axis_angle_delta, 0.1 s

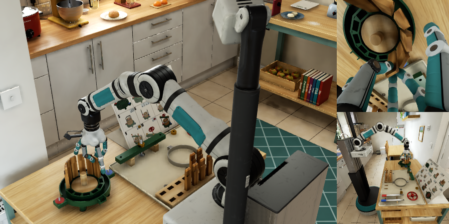R 724 42 154, 0 1 -100, 0 -100 -1, 6, tips 0 -11 146, 90 -30 145, 7 9 146, -7 9 147, -89 -29 145. Base. Camera -493 864 1251, 60 -61 -52, -72 -70 0

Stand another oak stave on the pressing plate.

position: 0.0 0.0 0.0; gripper: 0.7; thumb: 0.0 -0.1 0.0; index: 0.1 0.0 -0.1; middle: 0.0 0.1 0.0; ring: 0.0 0.1 0.0; little: 0.0 0.0 0.0
base: 0.0 0.0 0.0
